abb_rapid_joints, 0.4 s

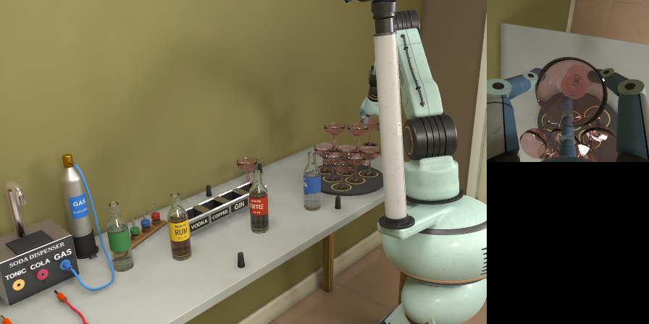R joints 35 31 94 15 25 146, 513 -351 160, 35 -20 -91, -91 15 -38, 57, tips 0 -45 146, 35 20 147, -21 11 147. Torso joints 276. Base. Camera -843 1147 776, 79 -51 -35, -56 -83 -6
MoveAbsJ [34.6,31.2,94.4,14.7,24.7,145.7], vmax, fine, tool0;
g_MoveTo 56.7;
Set_thumb [0.0,-44.7,146.2];
Set_index [35.4,20.0,146.9];
Set_middle [-21.1,10.9,146.9];
Set_torso [275.8];
Set_base [0.0,0.0,0.0];

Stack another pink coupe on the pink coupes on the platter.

MoveAbsJ [31.1,21.4,96.7,10.0,31.8,150.7], vmax, fine, tool0;
g_MoveTo 41.7;
Set_thumb [0.0,-41.4,145.8];
Set_index [29.1,15.5,145.8];
Set_middle [-14.3,7.6,144.1];
Set_base [-0.2,0.1,0.0];
